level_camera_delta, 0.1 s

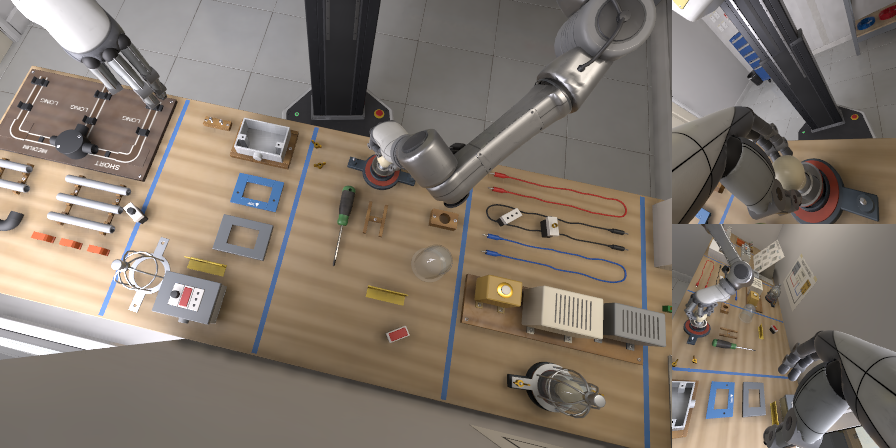R -289 434 347, 0 100 0, 72 0 -69, 68, tips 12 9 134, 26 92 135, 7 93 136, -11 44 71. L 134 733 377, 0 100 1, 41 1 -91, 40, tips 14 -21 134, 25 -78 136, 7 -77 136, -11 -44 68. Base. Camera 1675, 2 96 28, 100 -2 0

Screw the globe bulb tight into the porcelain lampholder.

R500500500500500500501t500499500i500500500m500500500r500500499 L499501500499532500485t500497500i501501500m500503499r500499499 B500500500
